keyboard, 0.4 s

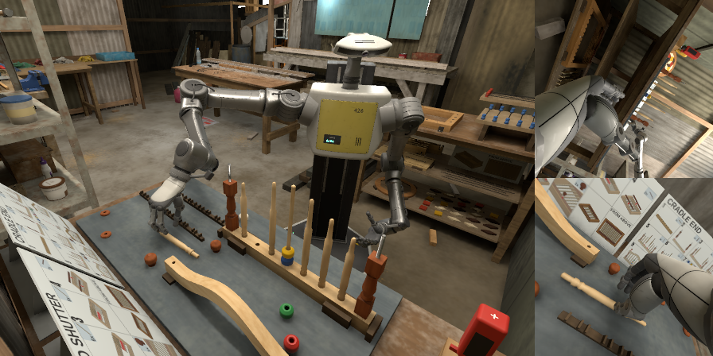R -288 565 693, -5 100 -6, -60 -7 -79, 26, tips 15 29 134, 25 71 136, 7 71 135, -11 44 71. L 431 760 949, -61 -77 -20, 38 -50 78, 104, tips 9 10 133, 25 -112 135, 6 -113 135, -11 -113 131. Base. Camera 1395, 1 49 87, 100 -2 0

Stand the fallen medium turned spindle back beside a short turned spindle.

R> a1 f16 thumb 0 2 0 middle 0 1 0
